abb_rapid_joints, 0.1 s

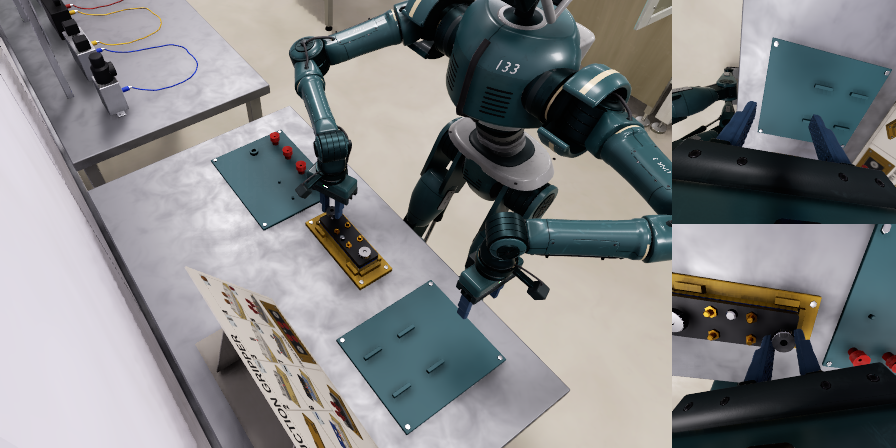R joints 73 27 -85 96 -105 89 -132, 450 -79 75, -1 0 -100, 36 -93 0, 27. L joints 107 72 -110 115 -87 84 -49, 397 333 167, 0 0 -100, 100 -2 0, 69. Torso joints 452. Base. Camera 911 584 1035, -36 -51 -78, -82 58 0
T_ROB_R: MoveAbsJ [73.4,26.8,-85.4,95.9,-104.8,88.7,-132.2], vmax, fine, tool0;
T_ROB_R: g_MoveTo 26.8;
T_ROB_L: MoveAbsJ [106.9,71.6,-110.0,114.6,-86.8,84.5,-49.1], vmax, fine, tool0;
T_ROB_L: g_MoveTo 68.7;
Set_torso [451.9];
Set_base [0.0,0.0,0.0];

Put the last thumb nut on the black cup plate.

T_ROB_R: MoveAbsJ [72.9,26.7,-85.7,95.5,-105.2,88.1,-132.3], vmax, fine, tool0;
T_ROB_R: g_MoveTo 15.4;
Set_base [-0.1,0.0,0.0];
